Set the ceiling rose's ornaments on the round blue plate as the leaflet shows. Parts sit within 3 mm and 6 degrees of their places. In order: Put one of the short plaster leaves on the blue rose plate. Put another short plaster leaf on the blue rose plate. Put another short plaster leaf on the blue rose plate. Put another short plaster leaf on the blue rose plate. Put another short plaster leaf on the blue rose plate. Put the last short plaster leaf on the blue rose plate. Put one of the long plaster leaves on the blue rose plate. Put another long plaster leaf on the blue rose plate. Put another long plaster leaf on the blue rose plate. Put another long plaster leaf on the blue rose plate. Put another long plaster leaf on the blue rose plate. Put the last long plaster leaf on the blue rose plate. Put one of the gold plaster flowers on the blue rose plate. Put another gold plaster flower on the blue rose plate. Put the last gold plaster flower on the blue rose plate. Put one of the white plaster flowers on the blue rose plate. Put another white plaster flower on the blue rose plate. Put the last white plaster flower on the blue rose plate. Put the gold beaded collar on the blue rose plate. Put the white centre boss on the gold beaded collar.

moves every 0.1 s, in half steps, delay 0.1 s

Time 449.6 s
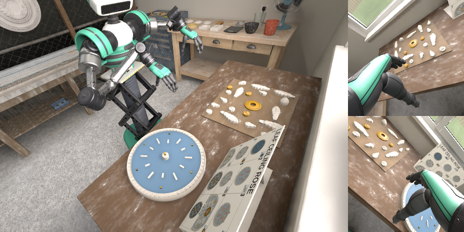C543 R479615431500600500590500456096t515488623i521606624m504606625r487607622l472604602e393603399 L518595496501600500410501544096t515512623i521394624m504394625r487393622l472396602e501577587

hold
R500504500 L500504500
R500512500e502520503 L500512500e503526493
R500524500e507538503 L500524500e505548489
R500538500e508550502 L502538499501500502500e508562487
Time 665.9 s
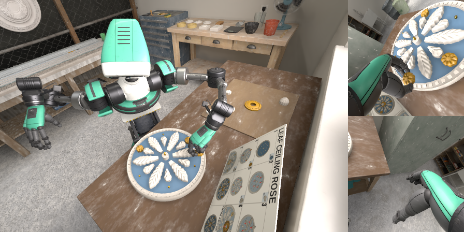C543 R360617358499600503511503401096t515488623i521606624m504607626r488607621l472604602e309617431 L511649347506599487593499536028t515474624i523431625m505431625r490457556l478459551e545615436

L420498428500516500500e441496412
L420500428499516498500e431498416
L420502428497516499500e423498417
L423504432498516501500e414498425
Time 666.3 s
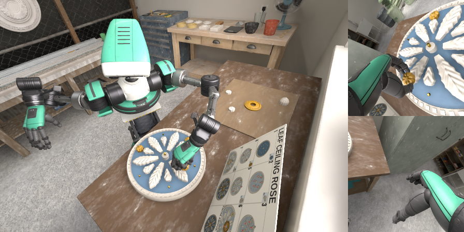C543 R360617358499600503511503401096t515488623i521606624m504607626r488607621l472604602e309618431 L496649333505599487597498525028t515474624i523431625m505431625r490457556l478459551e534614422

L436514444498514501500
L455520458497510499500
L474524476497506499500t501474492
L487522487
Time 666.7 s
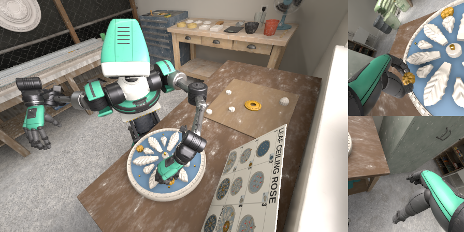C543 R360617358499600503511503401096t515488623i521606624m504607626r488607621l472604602e309617431 L482652320503599486599499515028t515474624i523431625m505431625r490457556l478459551e517615408

L497514495
hold
hold
hold
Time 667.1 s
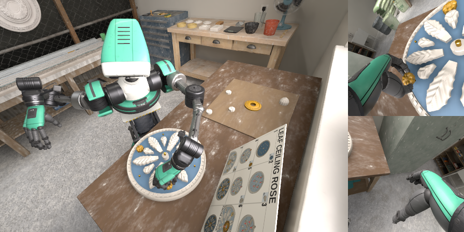C543 R360617358499600503511503401096t515488623i521606624m504607626r488607621l472604602e309618431 L480655319503599485599499514028t514474624i523431625m505431625r490457556l478459551e515617407

L501510502500496500500
L501522502500492500500
L501524502
L500518500
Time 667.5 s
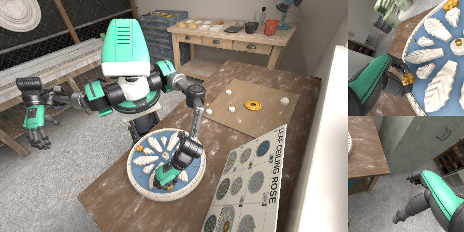C543 R360617358499600503511503401096t515488623i521606624m504607626r488607621l472604602e309618431 L480657319504599485599499516028t514474624i523431625m505431625r490457556l478459551e517618407

L500512500
L500510500t503474491i499513497
hold
hold
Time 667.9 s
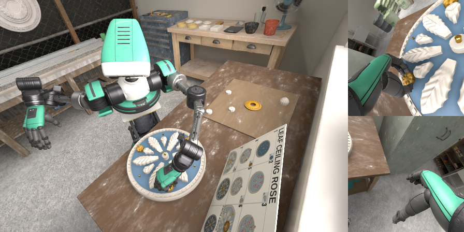C543 R360617358499600503511503401096t515488623i521606624m504607626r488607621l472604602e309618431 L481661319504599485599499517028t514474624i523431625m505431625r490457556l478459551e517619408

hold
Lt502487496i499507498m500507498
Lt500501500i500501500m500501500
Li500499500m500499500
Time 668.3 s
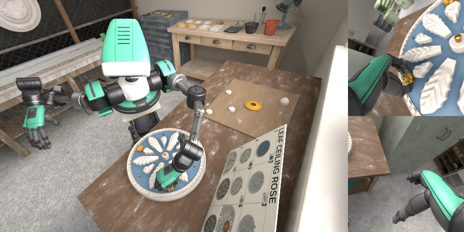C543 R360617358499600503511503401096t515488623i521606624m504607626r488607621l472604602e309618431 L481661319504599485599499517029t514474624i524431625m506430625r490457556l478459551e517620408

Lt500501500i500498500m500498500
Lt500501500i500498500m500498500
Lt500502500i500497500m500497500
Lt500506500i500494500m500494500r500502504l500501503
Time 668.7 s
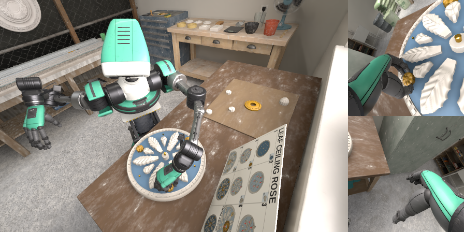C543 R360617358499600503511503401096t515488623i521606624m504607626r488607621l472604602e309618431 L481661319504599485599499517034t514477624i524429625m506428625r490457556l478459551e517620408

Li500496500m500496500
Lt501504500r500502507l501502506
Lt501501500m501500500l501501503
L500492500r500500504l500500502
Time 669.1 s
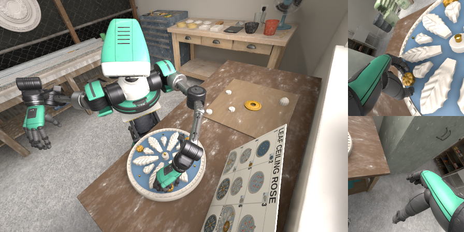C543 R360617358499600503511503401096t515488623i521606624m504607626r488607621l472604602e309618431 L481661319504599485599499517044t514482624i524424625m506423625r490459560l478460554e517620408

L500474500r500500502l500500502
L506456513500498500500t500501500i500499500m500499500r500500502e514474507
L518446534503494501500r500500502
L532452558506490501500l500500502
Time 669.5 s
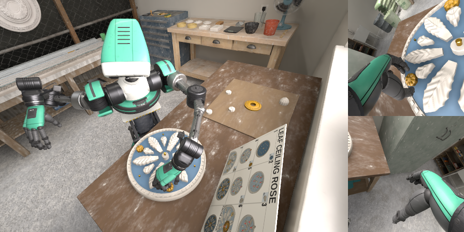C543 R360617358499600503511503401096t515488623i521606624m504607626r488607621l472604602e309617431 L482655320504599486598499518045t515483624i524424625m506423625r490459565l478461558e521615410

L542468577506486501500
L549486590507484503500e589494585
L552496595507482503500l501500500
L551498598508482502500
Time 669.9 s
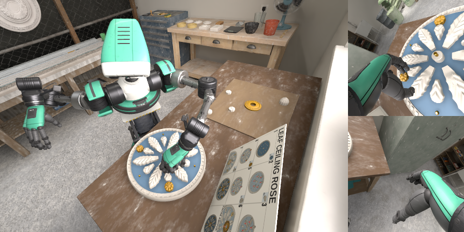C543 R360617358500600503511503401096t515488623i521606624m504607626r488607621l472604602e309617431 L491649338504599490596499529046t515483624i524423625m506423625r490459566l478461560e539614427

L550500596509482503500
L552500595509482503500e550502596
L552500595508484504500e542498602
L553498597508484504500
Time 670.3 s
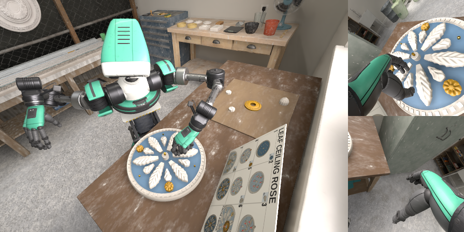C543 R360617358500600503511503401096t515488623i521606624m504607626r488607621l472604602e309618431 L500649356503600494592499540046t515483624i524423625m506423625r490459566l479461559e548614443

L553498597508482504500
L552500595509482503500
L552500595509484503500
L552500595507484503500
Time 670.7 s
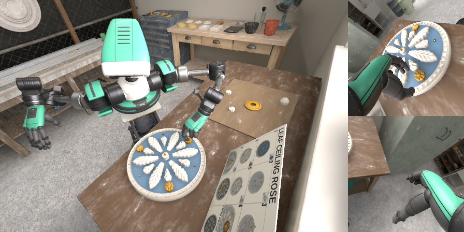C543 R360617358499600503511503401096t515488623i521606624m504607626r488607621l472604602e309617431 L511649377501600499586500551046t515483624i524423625m506423625r490459566l479461559e554616466

L553500597508482504500
L553500597508482504500
L553500597508482504500
L553500597508484504500
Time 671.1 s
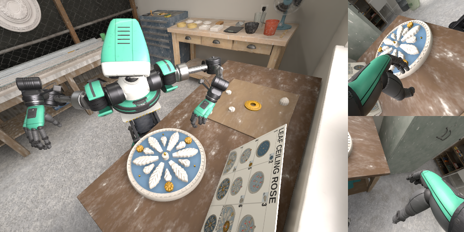C543 R360617358499600503511503401096t515488623i521606624m504607626r488607621l472604602e309617431 L521649398497600503578500562046t515483624i524423625m506423625r490459566l479461559e552618489

L553498597506484506500
L552502595506484506500e455514591
L552506595506484506500e452518578
L545516581505486504500
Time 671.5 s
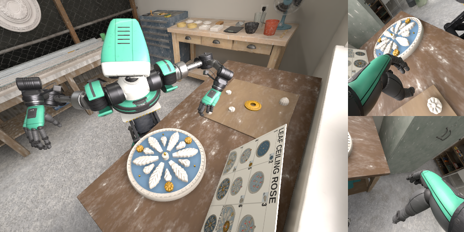C543 R360617358499600503511503401096t515488623i521606624m504607626r488607621l472604602e309617431 L532649418493600506570501571046t515483624i524423625m506423625r490459566l479461559e543620510

L534528561505488504500
L521534539
L513530520503498501500
L506520508
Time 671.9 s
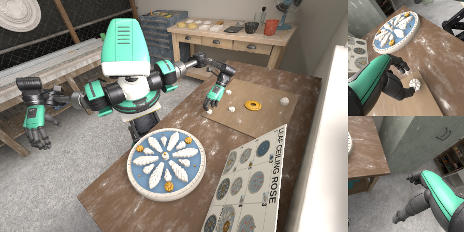C543 R360617358499600503511503401096t515488623i521606624m504607626r488607621l472604602e309617431 L539655432489599508564501577046t515483624i524423625m506423625r490459566l479461559e534622522

L502510503
hold
hold
hold
L500502500500486500500
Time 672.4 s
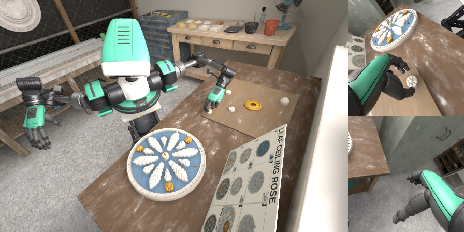C543 R360617358499600503511503401096t515488623i521606624m504607626r488607621l472604602e309617431 L540657433489599508564500577046t515483624i524423625m506423625r490459566l479461559e534622522

L500504500500472500500
L500504500500466500500
L500502500500466500500
L500502500500466500500
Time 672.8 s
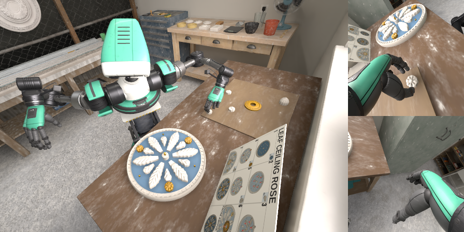C543 R360617358499600503511503401096t515488623i521606624m504607626r488607621l472604602e309617431 L540658433488599507550500587046t515483624i524423625m506423625r490459566l479461559e530622525

L500504500499468498500
L500512500499480498500e481506515
L498520501
L500522500
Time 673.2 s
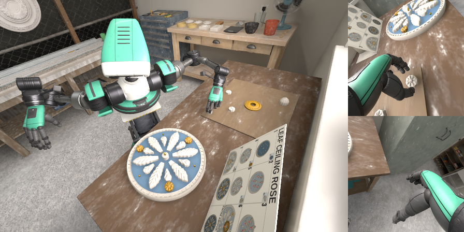C543 R360617358499600503511503401096t515488623i521606624m504607626r488607621l472604602e309618431 L540660433487599504530500595046t515483624i524423625m506423625r490459566l479461559e525622530

L501522502
L501516502
L498512501
hold
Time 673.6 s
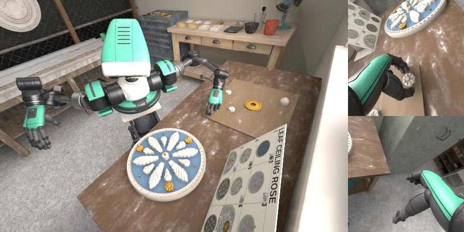C543 R360617358499600503511503401096t515488623i521606624m504607626r488607621l472604602e309618431 L540664433487599504530500595046t515483624i524423625m506423625r490459566l479461559e525622530

hold
hold
Lt500495500i500506500m500506500
Lt500489500i500511500m500511500
Lt500488500i500512500m500512500
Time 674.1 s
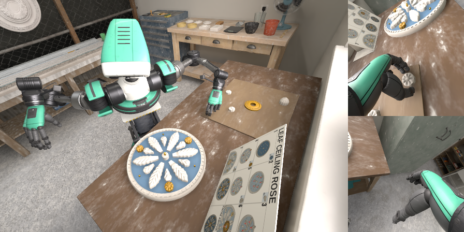C543 R360617358499600503511503401096t515488623i521606624m504607626r488607621l472604602e309618431 L540665433487599504530500595040t515481624i524427625m506426625r490459566l479461559e525622530

Lt500494500i500505500m500505500
Lt501496499i499502499m500502499
Lt502484496i498507498m500507497r500500498l500500498
Lt503474492i498512496m499512495r500500497
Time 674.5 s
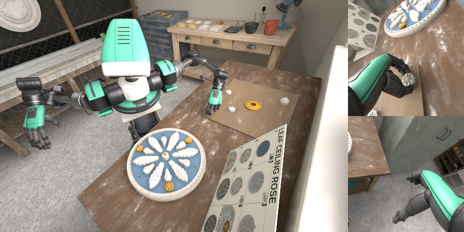C543 R360617358499600503511503401096t515488623i521606624m504607626r488607621l472604602e309618431 L540665433487599504530500595031t515477625i524432626m506431626r490459566l479461559e525622530

Lt503472491i498514496m499513495r500500497l501500497
Lt502472490i498515495m499515494r500500497
Lt502472491i498515496r500500497l501500498
Lr500500497l500500498
